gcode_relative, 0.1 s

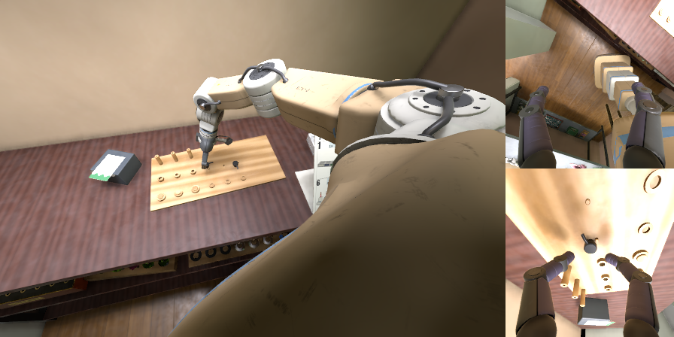R 538 -297 859, 19 17 -97, -66 75 0, 48, tips 0 -32 146, 0 32 146. L 355 312 1280, 0 0 -100, 0 -100 0, 126, tips 0 75 146, 0 -74 147. Base. Head -48 53. Camera 66 -55 1466, 40 -44 -80, -74 -67 0

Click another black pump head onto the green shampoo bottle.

T1 G91 G1 X0.2 Y0.1 Z-6.4 A-0.2 B-0.1 C0.2 S39.3
T1 M100 (thumb) 0.0 2.5 0.0
T1 M100 (index) 0.0 -1.4 0.0
